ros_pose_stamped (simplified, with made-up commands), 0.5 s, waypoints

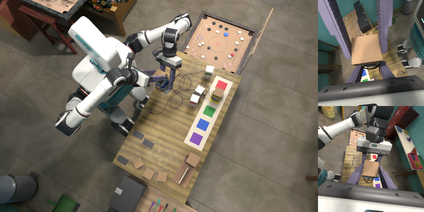R 366 106 485, 22 66 -71, 95 1 30, 56. L 395 122 389, 26 -50 -83, -96 0 -30, 51. Base. Camera 719 -214 1416, -26 20 -95, 77 64 -7
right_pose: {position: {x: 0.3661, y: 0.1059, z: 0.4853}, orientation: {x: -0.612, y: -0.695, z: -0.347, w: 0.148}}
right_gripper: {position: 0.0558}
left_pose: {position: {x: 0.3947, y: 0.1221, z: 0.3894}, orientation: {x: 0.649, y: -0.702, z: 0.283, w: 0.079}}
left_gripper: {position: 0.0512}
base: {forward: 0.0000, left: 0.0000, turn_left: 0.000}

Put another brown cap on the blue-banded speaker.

right_pose: {position: {x: 0.3679, y: 0.1059, z: 0.4775}, orientation: {x: -0.614, y: -0.694, z: -0.345, w: 0.149}}
right_gripper: {position: 0.0538}
left_pose: {position: {x: 0.3942, y: 0.1222, z: 0.3903}, orientation: {x: 0.648, y: -0.701, z: 0.285, w: 0.081}}
left_gripper: {position: 0.0413}
base: {forward: 0.0000, left: 0.0001, turn_left: 0.000}
